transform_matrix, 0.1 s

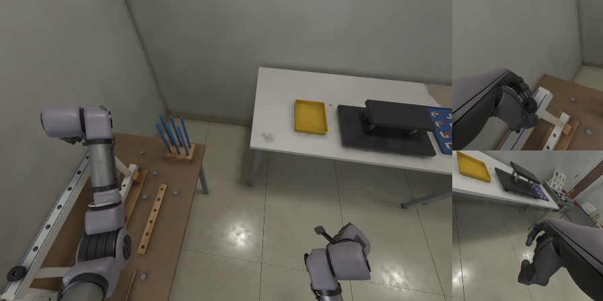R 262 -379 205, 0 0 -100, 42 -91 0, 17, tips 15 24 109, 23 69 110, 5 44 74, -11 40 66, -27 37 60. L 639 395 364, 2 -2 -100, -67 -74 1, 42, tips 14 -18 124, 23 -75 125, 5 -75 126, -11 -40 66, -27 -37 59. Base. Head -6 60. Camera 226 -7 923, 50 -6 -87, -11 -99 0
right matrix: 0.907 0.420 0.002 0.262 0.420 -0.907 -0.002 -0.379 0.001 0.003 -1.000 0.205; gripper: 0.017; thumb: 0.015 0.024 0.109; index: 0.023 0.069 0.110; middle: 0.005 0.044 0.074; ring: -0.011 0.040 0.066; little: -0.027 0.037 0.060
left matrix: 0.739 -0.673 0.016 0.639 -0.673 -0.739 -0.022 0.395 0.026 0.006 -1.000 0.364; gripper: 0.042; thumb: 0.014 -0.018 0.124; index: 0.023 -0.075 0.125; middle: 0.005 -0.075 0.126; ring: -0.011 -0.040 0.066; little: -0.027 -0.037 0.059
base: 0.000 0.000 0.000
head: -0.111 1.046

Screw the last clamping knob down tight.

right matrix: 0.907 0.421 0.003 0.262 0.421 -0.907 0.000 -0.379 0.002 0.001 -1.000 0.205; index: 0.023 0.068 0.110
left matrix: 0.966 -0.257 0.004 0.640 -0.257 -0.966 -0.006 0.395 0.005 0.005 -1.000 0.364; thumb: 0.015 -0.019 0.124
